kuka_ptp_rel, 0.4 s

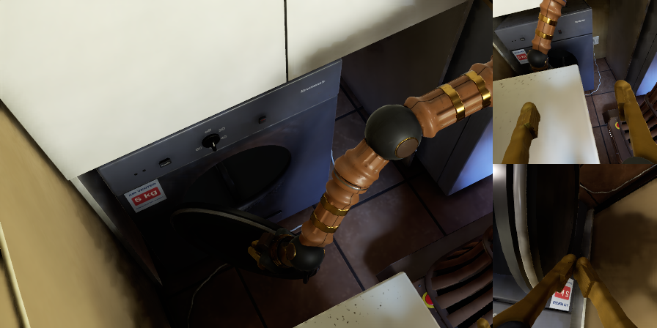R joints 91 3 17 56 95 44 -59, 621 -300 613, 32 -51 -80, 84 54 -1, 0. L joints 128 34 26 109 34 -40 56, 435 78 875, -4 -89 -45, -100 0 7, 100. Torso joints 260. Camera 737 114 1851, -14 -44 -89, -90 43 -8

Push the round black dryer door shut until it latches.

R: PTP_REL {A1 2.52, A2 2.75, A3 -5.54, A4 11.82, A5 -8.77, A6 -6.26, A7 13.09}
R: GRIP(0.4)
